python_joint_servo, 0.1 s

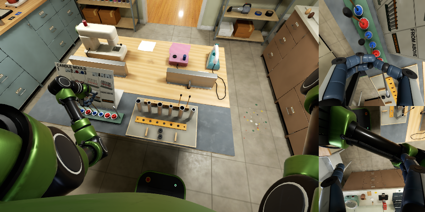R joints 29 79 128 20 115 -14, 234 -342 1587, 0 0 -100, 100 0 0, 126, tips 0 -75 146, 12 74 147, -12 74 147. L joints 44 16 97 36 -96 117, 481 521 1043, -1 3 -100, 89 -46 -3, 0, tips 0 9 129, 12 -1 128, -12 -11 130. Torso joints 779. Base. Head 10 59. Camera 101 13 1769, 51 9 -86, 18 -98 0
right.servo_j([0.501, 1.387, 2.233, 0.349, 2.004, -0.244])
right.gripper.move(0.126)
right.move_thumb(0.000, -0.075, 0.146)
right.move_index(0.012, 0.074, 0.147)
right.move_middle(-0.012, 0.074, 0.147)
left.servo_j([0.765, 0.277, 1.695, 0.628, -1.674, 2.050])
left.gripper.move(0.000)
left.move_thumb(0.000, 0.009, 0.129)
left.move_index(0.012, -0.001, 0.128)
left.move_middle(-0.012, -0.011, 0.130)
torso.move(0.779)
base.move(0.000, 0.000, 0.000)
head.move(0.182, 1.026)

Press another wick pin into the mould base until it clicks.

left.servo_j([0.765, 0.271, 1.680, 0.627, -1.656, 2.037])
left.move_thumb(0.000, 0.002, 0.125)
left.move_index(0.012, -0.001, 0.127)
left.move_middle(-0.012, -0.001, 0.125)
head.move(0.181, 1.026)
